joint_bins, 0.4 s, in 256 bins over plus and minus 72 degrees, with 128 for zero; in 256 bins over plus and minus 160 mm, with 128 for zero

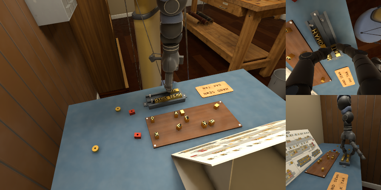R joints -7 107 -63 126 -19 -17 6, 216 -646 71, 0 1 -100, -14 99 1, 64, tips 0 -16 177, 15 16 179, -15 125 156. Torso joints 885. Base. Camera 353 -1179 528, -34 65 -68, 92 38 -10

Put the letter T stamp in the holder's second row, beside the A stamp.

127 126 128 126 128 127 125 83 128 128 128 128 128 128 128 128 128 128 128 128 128
